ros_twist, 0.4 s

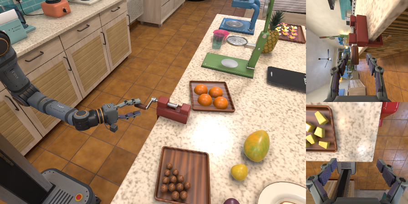R 642 -216 105, 0 0 -100, 0 -100 0, 106. L 478 417 59, 64 76 -13, -1 -17 -99, 53. Camera 782 -64 651, -30 65 -70, 91 41 -1

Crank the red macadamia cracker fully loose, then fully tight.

right_twist: {linear: {x: -0.002, y: 0.000, z: 0.001}, angular: {x: 0.00, y: 0.00, z: 0.00}}
right_gripper: {position: 0.106}
left_twist: {linear: {x: -0.091, y: -0.098, z: 0.019}, angular: {x: 0.00, y: 0.00, z: 0.00}}
left_gripper: {position: 0.106}
